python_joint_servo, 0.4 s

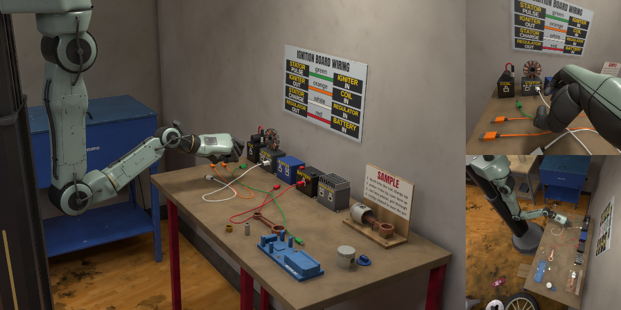R joints -28 -11 125 -18 -48 52, 548 225 72, 46 46 -76, 89 -25 38, 15, tips 22 32 129, 23 80 130, 8 52 89, -13 48 80. Torso joints 564. Base. Camera 217 -1505 734, 18 92 -35, 98 -19 0
arm.servo_j([-0.485, -0.194, 2.174, -0.313, -0.831, 0.915])
arm.gripper.move(0.015)
arm.move_thumb(0.022, 0.032, 0.129)
arm.move_index(0.023, 0.080, 0.130)
arm.move_middle(0.008, 0.052, 0.089)
arm.move_ring(-0.013, 0.048, 0.080)
torso.move(0.564)
base.move(0.000, 0.000, 0.000)

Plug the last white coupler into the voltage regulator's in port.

arm.servo_j([-0.287, -0.208, 2.231, 0.163, -0.908, 0.316])
